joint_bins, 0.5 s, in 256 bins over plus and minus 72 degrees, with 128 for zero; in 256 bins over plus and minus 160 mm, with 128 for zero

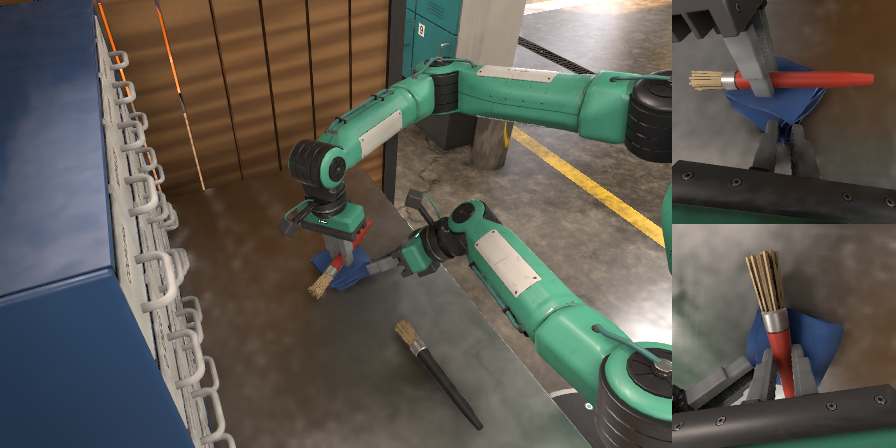R joints 71 64 -73 96 89 -97 -4, 555 -419 39, -15 7 -99, 57 -81 -14, 17. L joints 79 -23 -103 77 -150 62 62, 498 -388 21, 61 -50 -62, -76 -60 -26, 14. Torso joints 618. Camera 796 188 673, -27 -71 -65, -92 38 -3

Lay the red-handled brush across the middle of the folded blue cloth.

127 129 128 130 127 131 130 18 128 128 128 128 128 128 128 33 128
